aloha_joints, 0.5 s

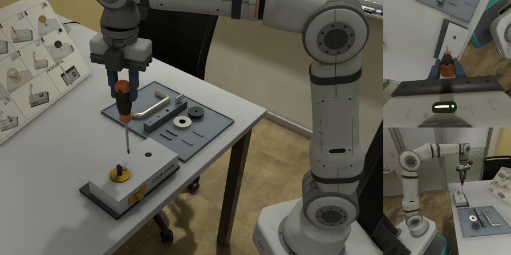R joints 31 9 83 0 88 -88, 467 -242 251, 0 0 -100, -84 54 0, 31. Torso joints 242. Base. Camera 567 418 691, -28 -73 -62, -95 32 5
[0.537, 0.162, 1.447, 0.001, 1.533, -1.533, 0.28, 0.242, 0.000, 0.000, 0.000]

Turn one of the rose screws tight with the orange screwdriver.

[0.541, 0.126, 1.488, 0.000, 1.527, -2.162, 0.19, 0.242, 0.000, 0.000, 0.000]
